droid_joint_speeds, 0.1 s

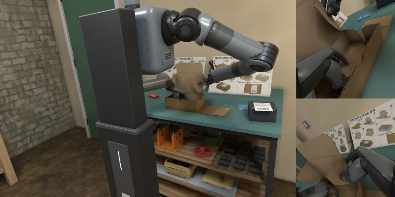R joints 21 61 -55 108 45 -7 83, 557 -105 160, 2 86 -50, 100 -6 -6, 12, tips 16 26 124, 25 65 125, 6 44 75, -13 40 67. L joints 4 13 -40 98 6 -56 11, 490 19 19, 0 -1 -100, -84 54 -1, 25, tips 16 -18 123, 26 -74 125, 6 -44 75, -13 -40 67. Torso joints 760. Base. Camera -665 -506 482, 79 53 -30, 53 -84 -10

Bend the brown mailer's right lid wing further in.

[0.01, -0.02, 0.00, -0.01, 0.00, -0.01, 0.00, 0.88, 0.000, 0.000, 0.000, -0.001, -0.014, 0.000, 0.000, 0.000, 0.000, 0.000, 0.000, 0.000, 0.00, 0.00, 0.00, 0.00, 0.00, 0.00, 0.00, 0.71, 0.000, 0.000, 0.000, 0.000, -0.014, 0.001, 0.000, 0.000, 0.000, 0.000, 0.000, 0.000, 0.000, 0.000, 0.000, 0.00]
